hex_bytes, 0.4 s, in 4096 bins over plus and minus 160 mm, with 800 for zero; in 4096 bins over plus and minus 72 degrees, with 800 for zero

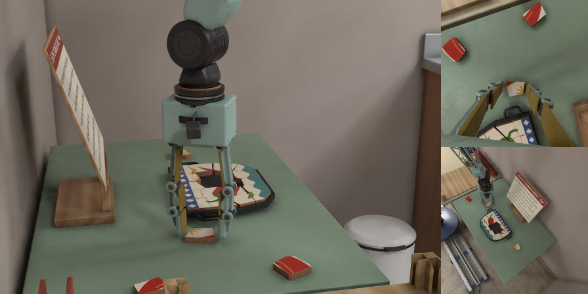R -41 503 1121, 0 100 0, -97 0 25, 69. Base. Camera 539, 0 30 95, 100 1 0

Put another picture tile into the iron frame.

8057FB81F8008008009BA800800800
